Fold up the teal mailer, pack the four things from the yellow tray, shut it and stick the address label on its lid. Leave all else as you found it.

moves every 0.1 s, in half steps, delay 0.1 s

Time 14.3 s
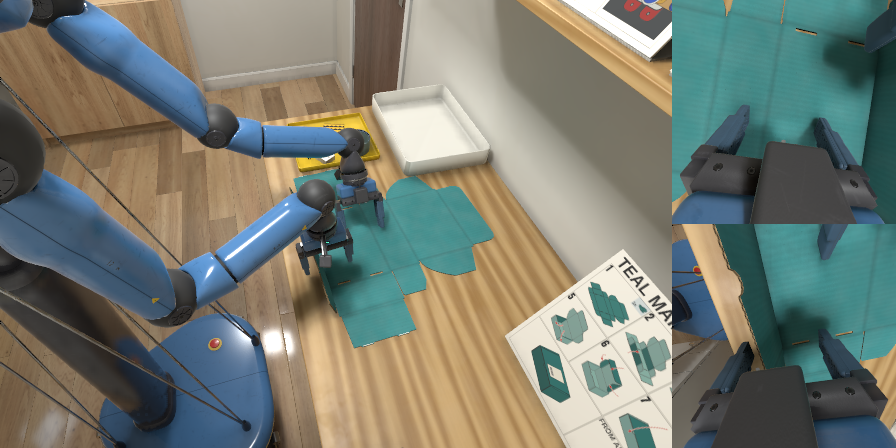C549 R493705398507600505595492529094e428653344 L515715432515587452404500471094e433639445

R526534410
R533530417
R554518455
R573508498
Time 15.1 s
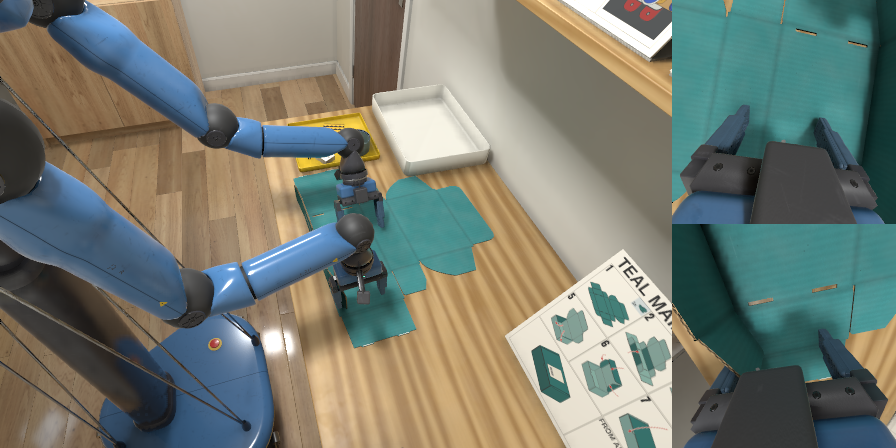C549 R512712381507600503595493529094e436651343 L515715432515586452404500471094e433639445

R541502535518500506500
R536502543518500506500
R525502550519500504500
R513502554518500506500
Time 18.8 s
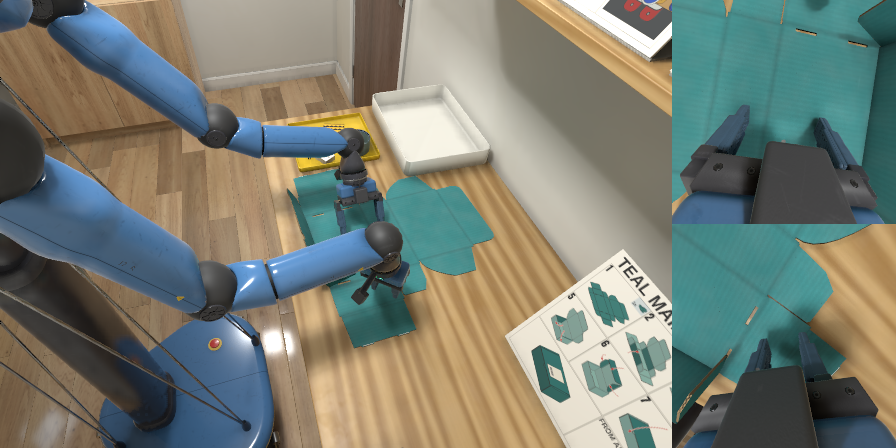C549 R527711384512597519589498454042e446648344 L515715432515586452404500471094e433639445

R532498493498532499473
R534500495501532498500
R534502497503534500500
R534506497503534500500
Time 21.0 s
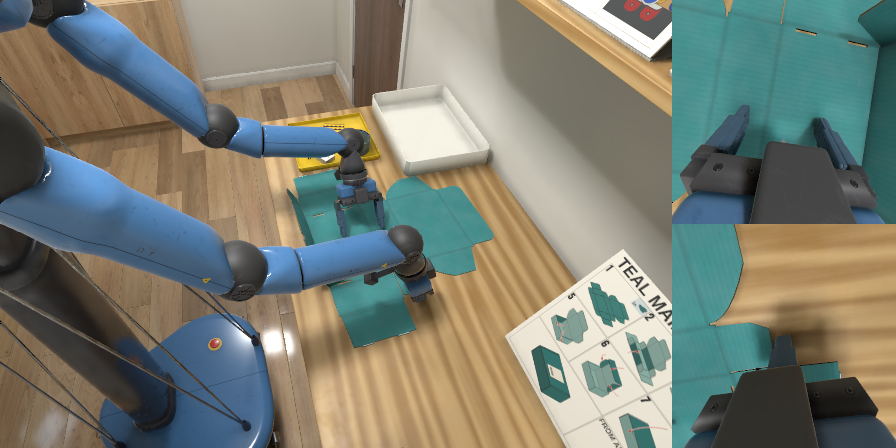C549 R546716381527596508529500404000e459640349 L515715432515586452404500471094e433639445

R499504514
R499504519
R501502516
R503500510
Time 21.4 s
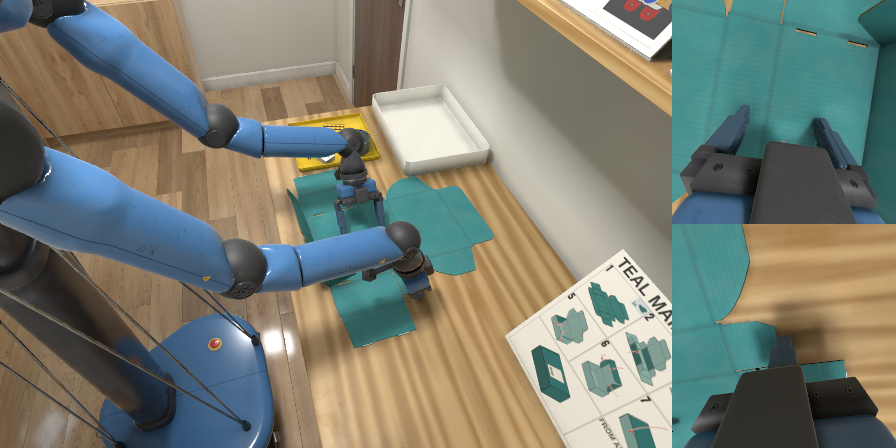C549 R546716383527596508529499404000e459640350 L515715432515587452404500471094e433639445

R503492510
R502482511
R501472516
R499466519
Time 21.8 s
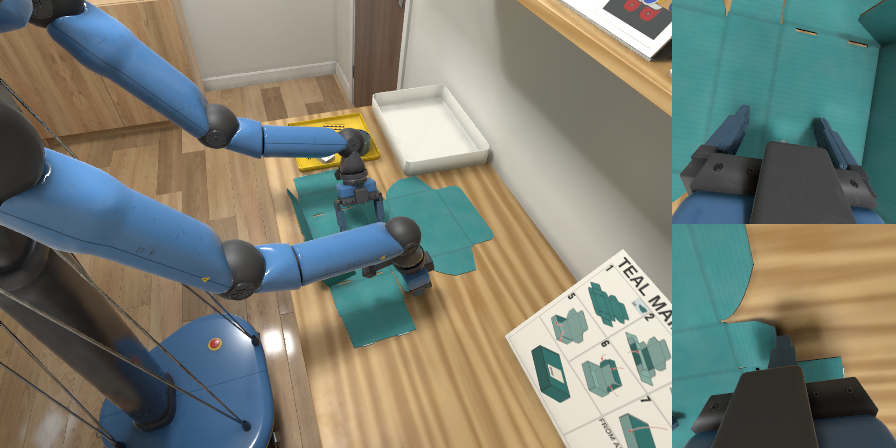C549 R545712384527596507529499404000e458641350 L515715432515587452404500471094e433639445

R497464525
R496466529503500502500
R494470535506500502500
R493476540506500502500
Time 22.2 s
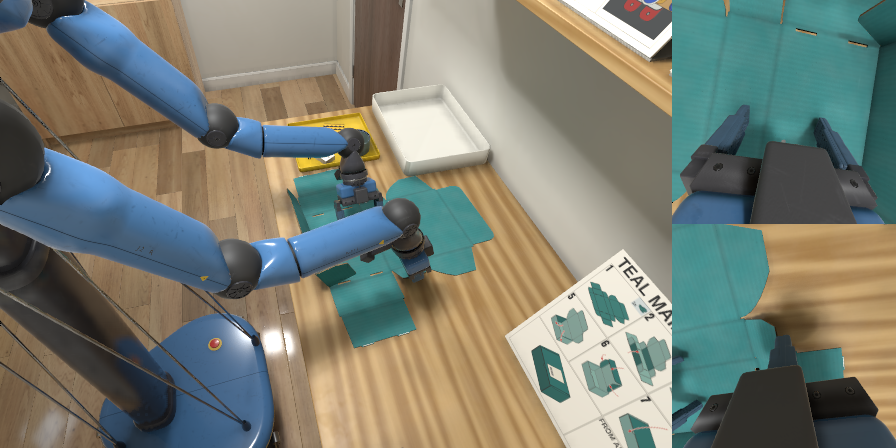C549 R544703388527596508529500404000e457641351 L515715432515587452404500471094e433639445

R493488544505500504500
R492500546505498504500
R491512550506498502500
R491522553506500502500
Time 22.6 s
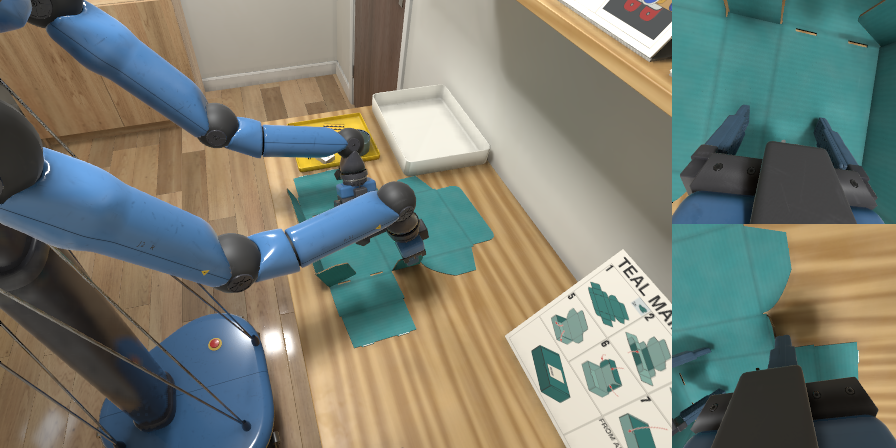C549 R542699396526596511529503404000e456641353 L515715432515587452404500471094e434639445

R492520549506500502500
R493520544508500503500
R493524540508500503500
R495528534506500502500
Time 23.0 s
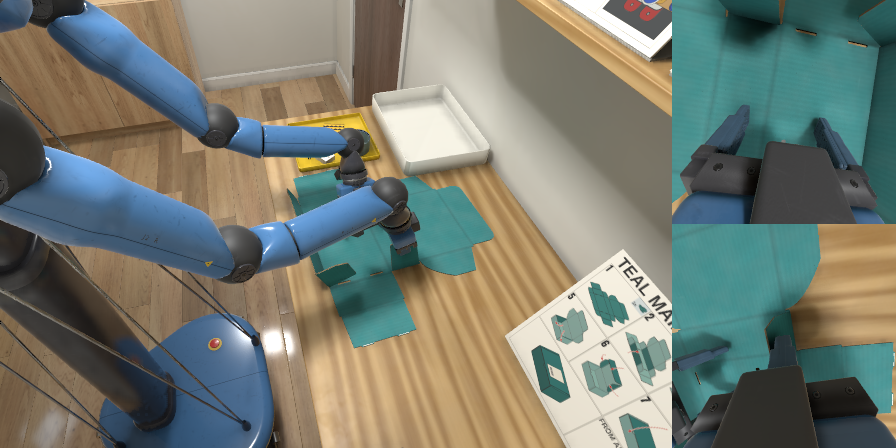C549 R538704407524596517529509405000e456640357 L515715432515586452404500471094e433639445

R496534529503500502500
R500536524505500504500
R500536517506500502500
R502532511504500501500
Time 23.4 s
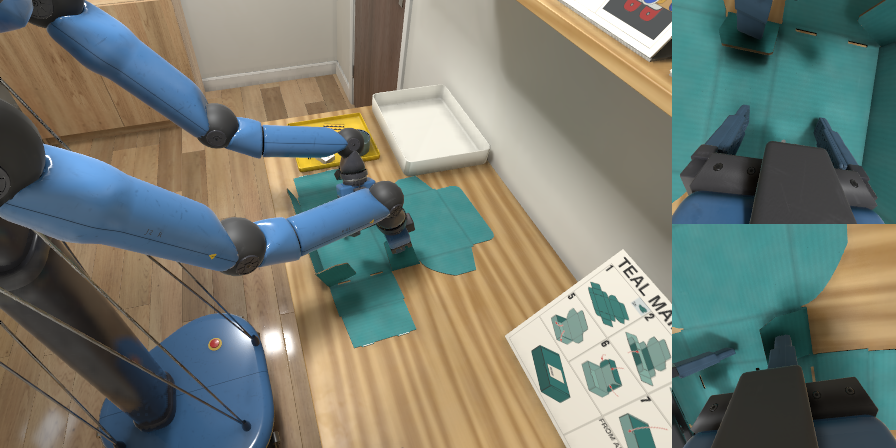C549 R537710413523595520529513405000e458638359 L515715432515586452404500471094e433639445

R503522507
hold
hold
R506490499
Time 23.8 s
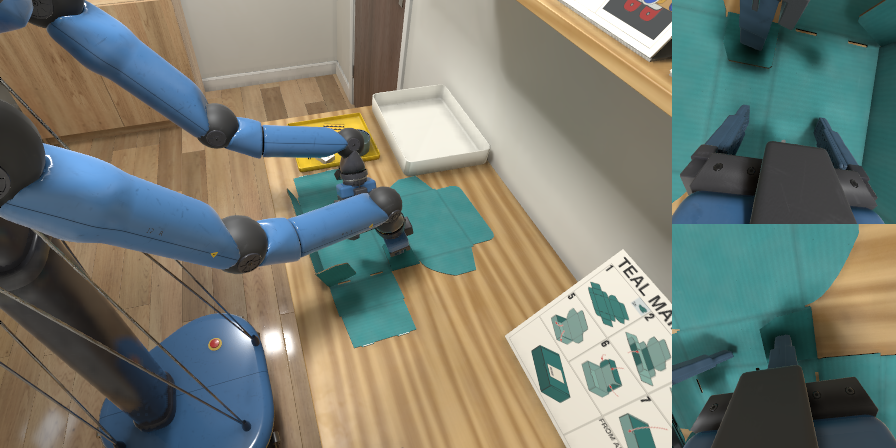C549 R536713414523595522529515405000e458637360 L515715432515586452404500471094e433639445

R509476494497500500500
R512468484493500500500
R513464475493500500500
R516470467494500498500
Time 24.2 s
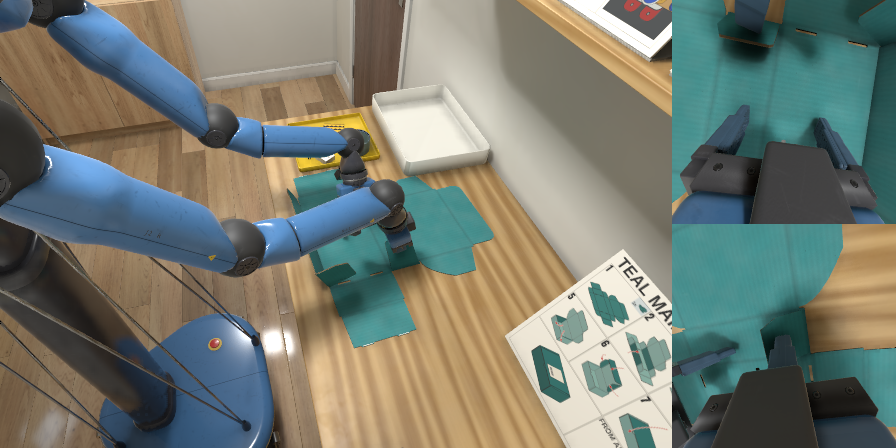C549 R537708412523595519529512405000e457638359 L515715432515586452404500471094e433639445

R518480461494500498500
R519490457493500500500
R516496455493500503540
R500504448493498513540
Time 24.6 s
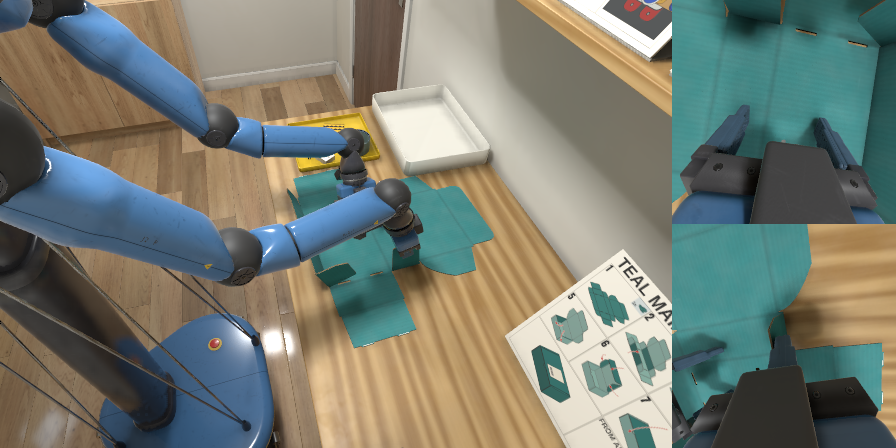C549 R540702403525596515529507405000e456640356 L515715432515586452404500471094e433639445

R483512445494498525540
R475516442493498530540
R473516441493498530540
R474518437495498524528
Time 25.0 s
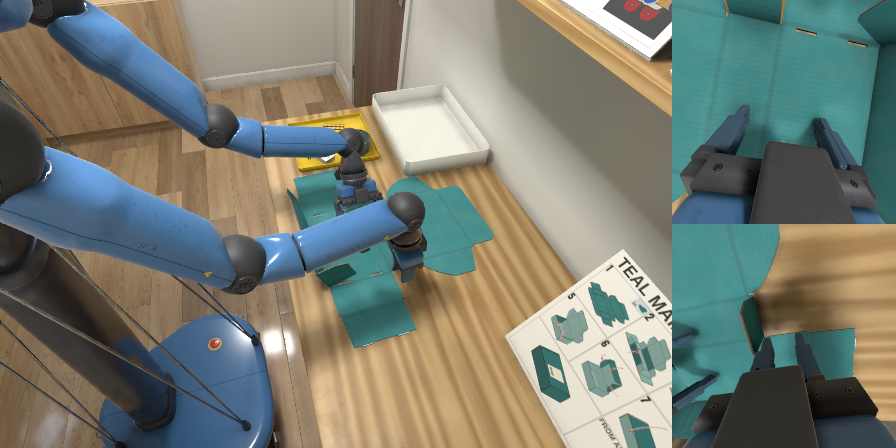C549 R536703391510599511529507405032e458640352 L515715432515586452404500471094e433639445

R472522433497500515500
R471526427
R470530426
R470532426499500502500
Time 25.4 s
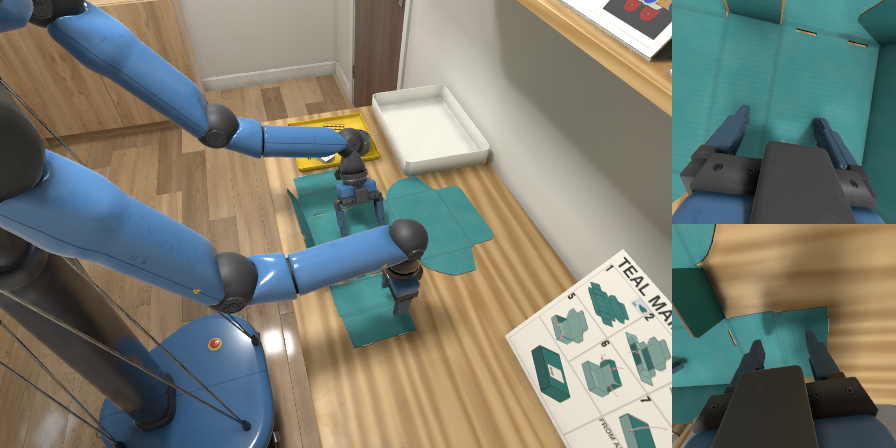C549 R529708373499600508529508405060e455643345 L515715432515586452404500471094e433639445

R473530431
R486530458
R498528489
R504524501
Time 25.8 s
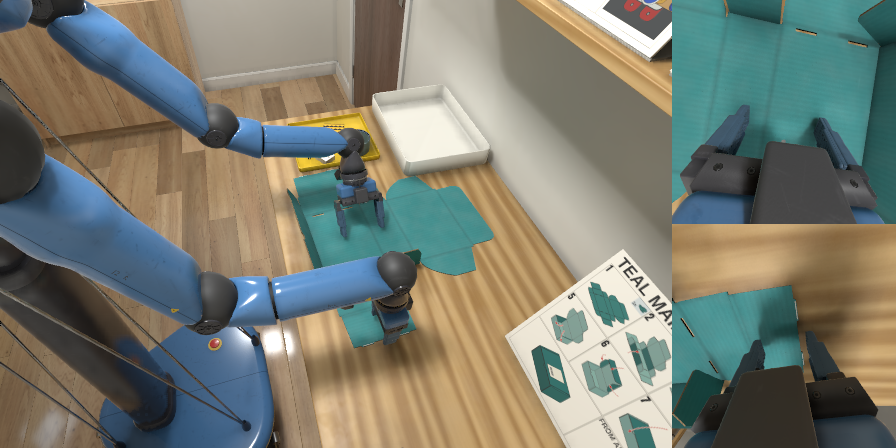C549 R523714361498600508529509405060e447648339 L515715432515587452404500471094e433639445

R505518504
R506512502
R506506502
hold
hold
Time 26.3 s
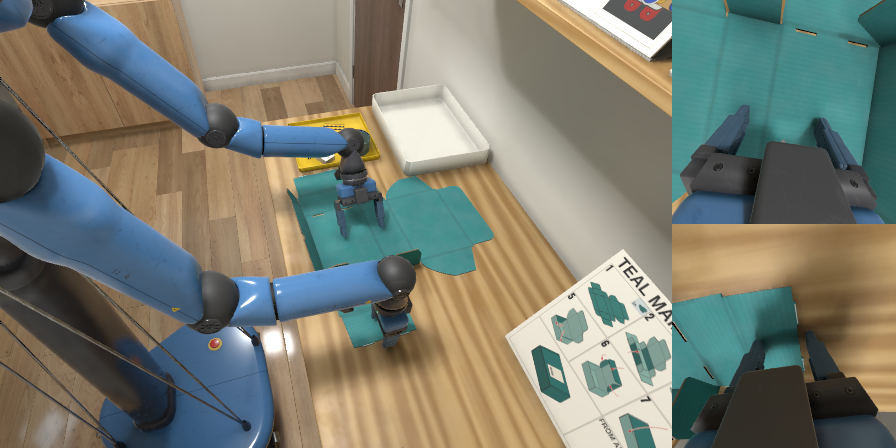C549 R523716361498600508529508405060e448648339 L515715432515586452404500471094e433639445

R501504508
R499504514
R498504516
R500504517
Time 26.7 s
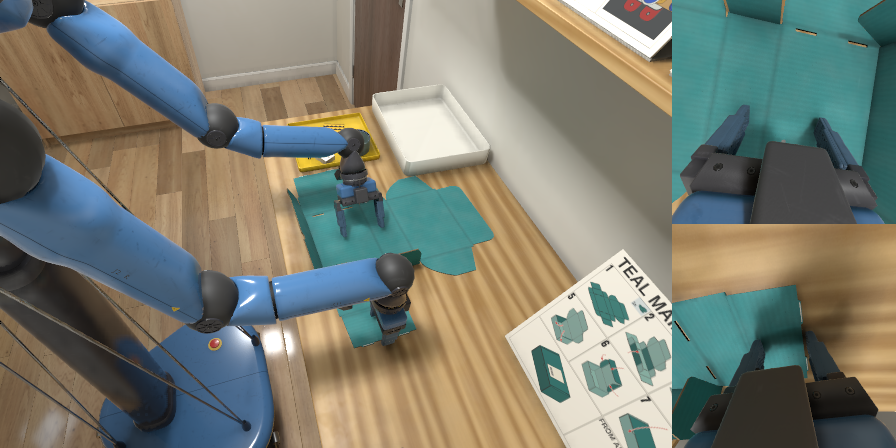C549 R523716363498600508529508405060e447648339 L515715432515586452404500471094e433639445

R501504516
R499500514
R501492513
R501484513
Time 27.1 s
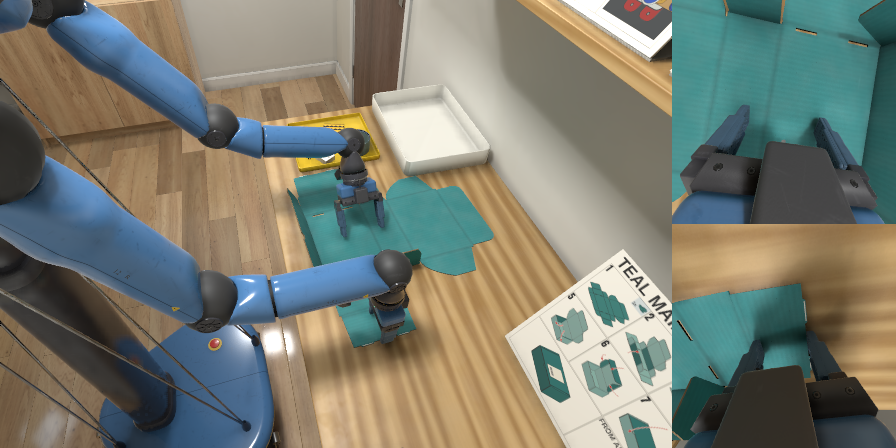C549 R522716364499600507529507404062e447648340 L515715432515587453404500471094e433639445

R501476516
R499472519
R499470522504500498500
R498472523506500495500
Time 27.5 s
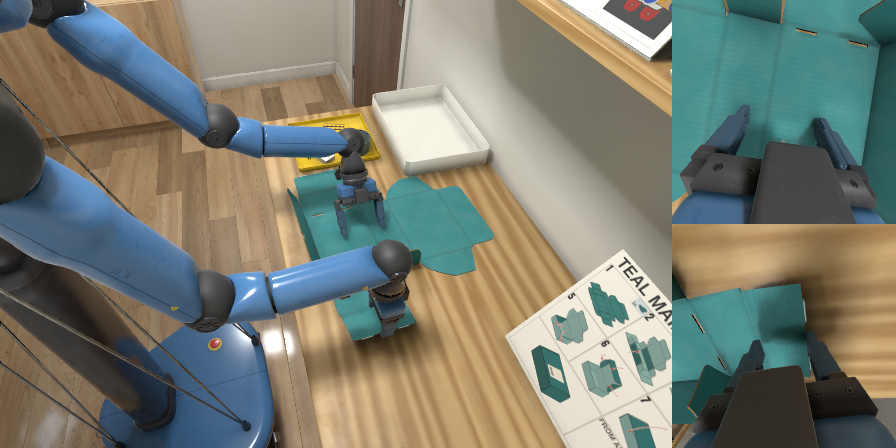C549 R522709365499600506529506404062e446648340 L515715432515587452404500471094e433639445

R499484519506500495500
L497526498
R502506511
hold
R503508507505500504500
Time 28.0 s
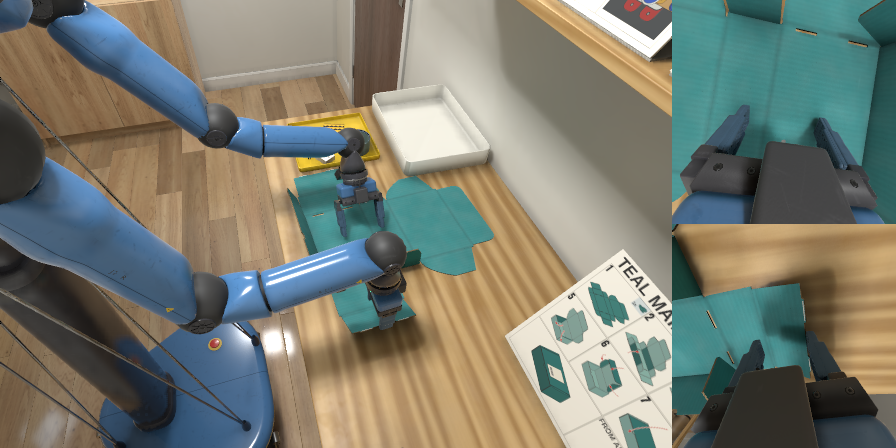C549 R521706366503600508529507404062e443649340 L515715432515587452404500471094e433639445

R507516493509498509500
R512526479515498513500
R514538478516500512500
R510546483514500508500
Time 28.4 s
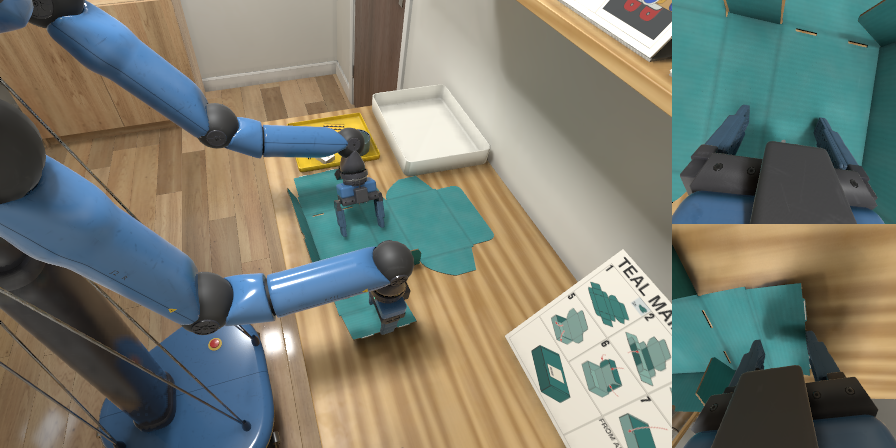C549 R522708364498599513529513405060e446648339 L515715432515586452404500471094e433639445

R505532496
R502514511503500500500
R500504517503500500500
R498500516503500502500
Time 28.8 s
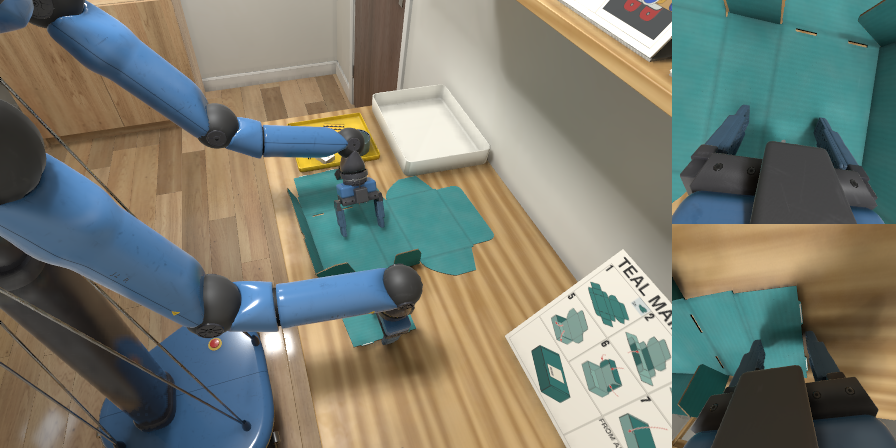C549 R523715363495598520529521407060e448648338 L515715432515587452404500471094e433639445

R499494514503500502500
R499488514506500502500
R498474520507500497500
R496460529506502492482
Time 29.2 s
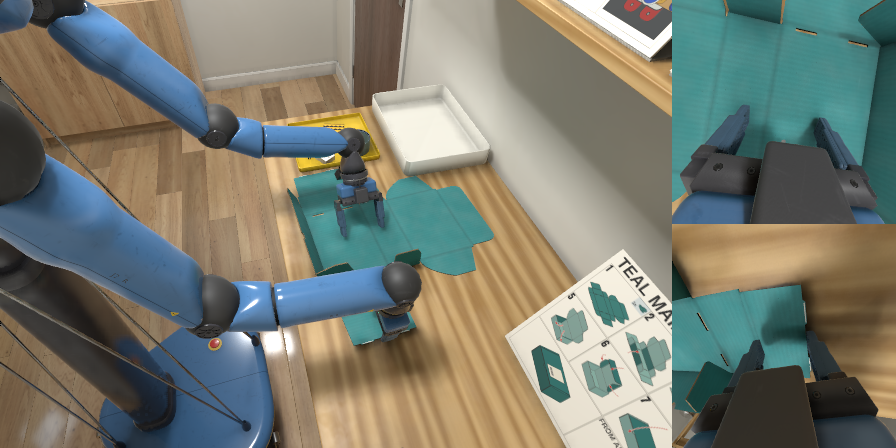C549 R522713364494597522528522407062e448648337 L515715432515587452404500471094e433639445

R492458541500504483500
R491466550495504476463
R493482554490502476500
R495504555488502479463
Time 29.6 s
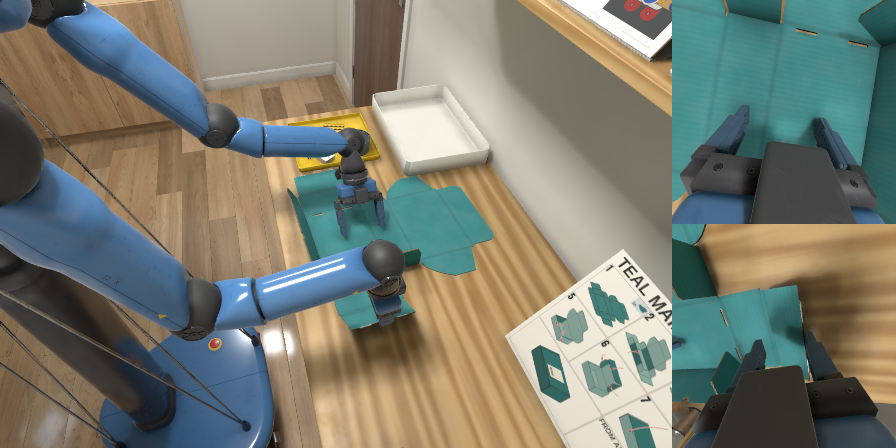C549 R521702368508598518528515405050e440651338 L516715432514587453404500471094e434639445

R499530549491500489500
R504552535494498495500
R509550509497500498500
R501518491500500497500
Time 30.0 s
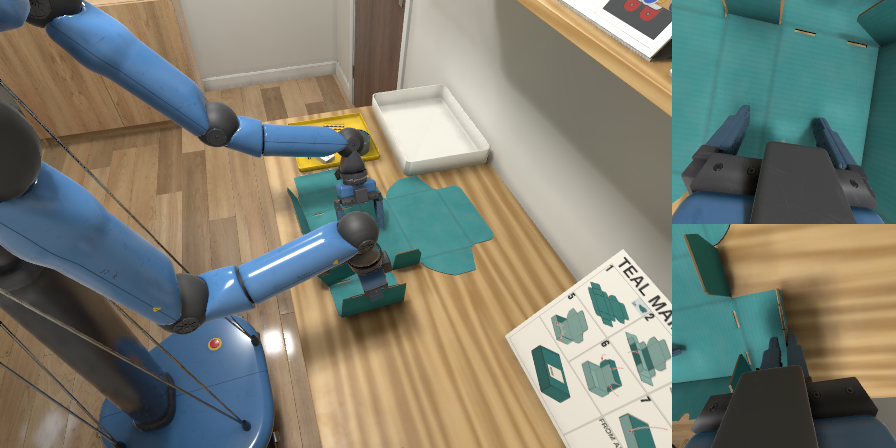C549 R519703376519598507529501404014e436652341 L515715432515586452404500471092e434639445

R500516490498500499487
hold
R497516500500500503500
hold
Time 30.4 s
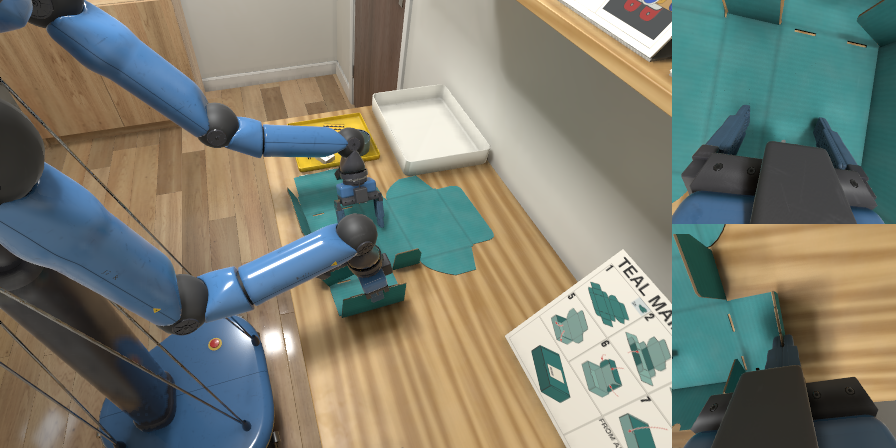C549 R520703375521598505529499404003e435652341 L515715432515586452404500471092e434639445

R496506499
R494484501
R495464506
R493452513
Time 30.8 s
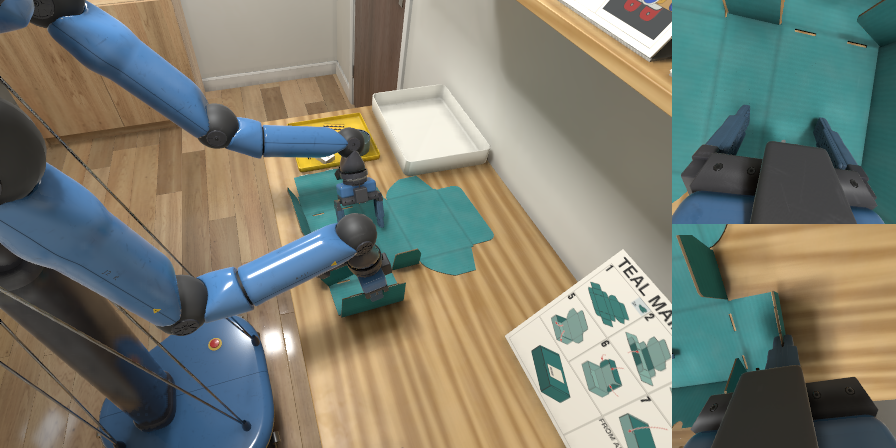C549 R519702375521598506529500404002e434652340 L515715432514586452404500472093e433639445

R492454521
R492456529
R489460536
R487466542
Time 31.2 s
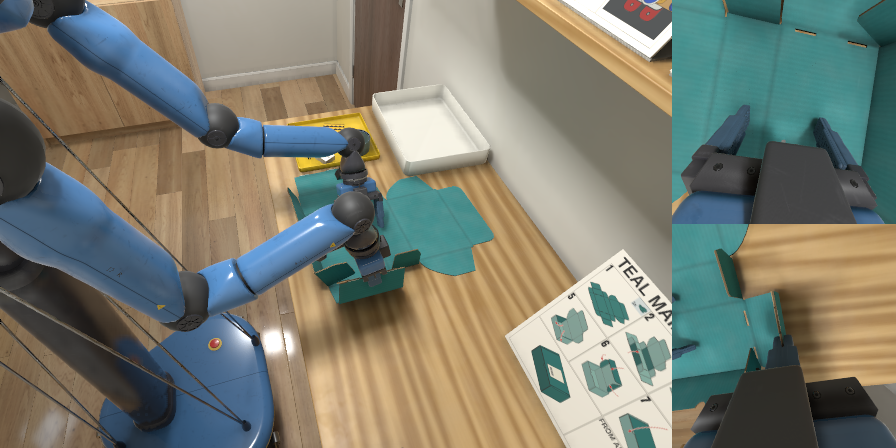C549 R518691379521598505528498404002e436651342 L515715432514587452404500472093e433639445

R486474547
R485482548
R489492539
R492502521
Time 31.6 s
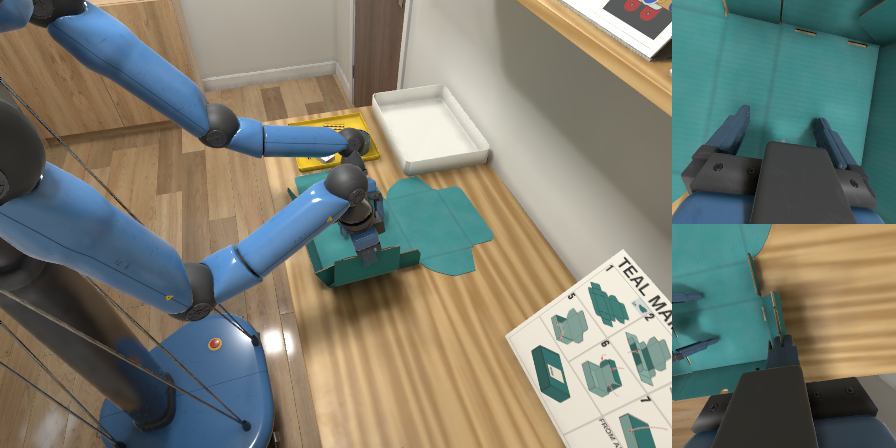C549 R515684387522598504528498404002e438650346 L515715432514587452404500472093e433639445

R497508508
hold
hold
R498510503503498502522
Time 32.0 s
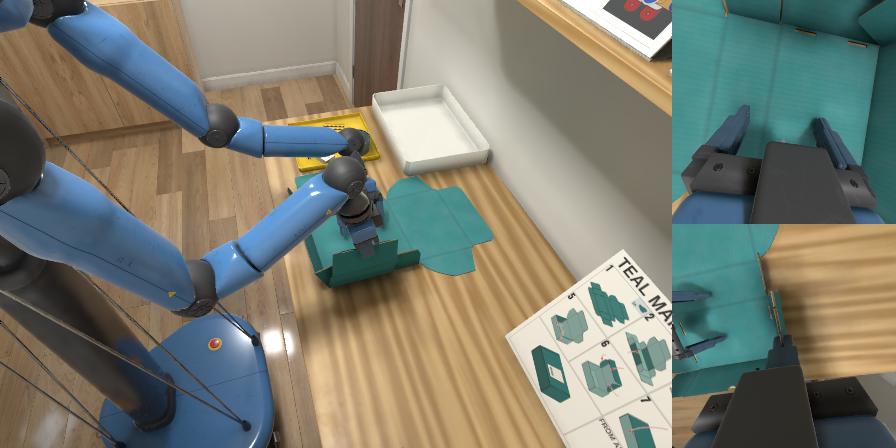C549 R515683389521598504528498404002e438650347 L515715432514587452404500472093e433639445

hold
hold
hold
hold
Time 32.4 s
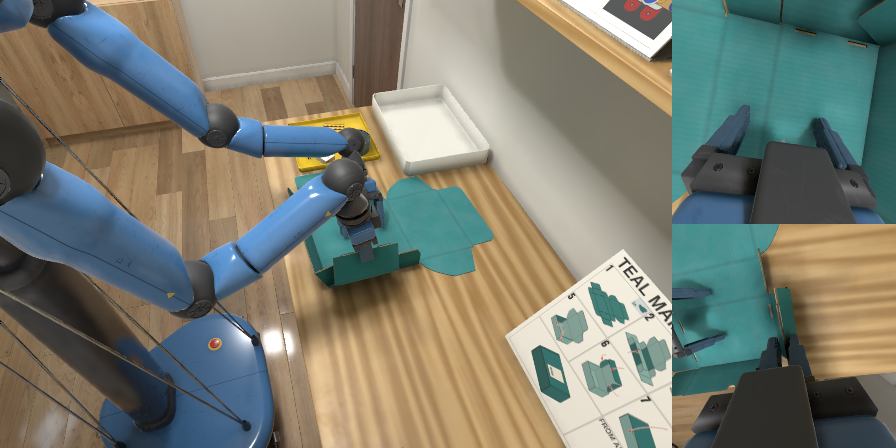C549 R514684390521598505529499404024e438650347 L515715432514587452404500472093e433639445

hold
R507504493500500500540
R508510479500502500540
R511506464500502500540
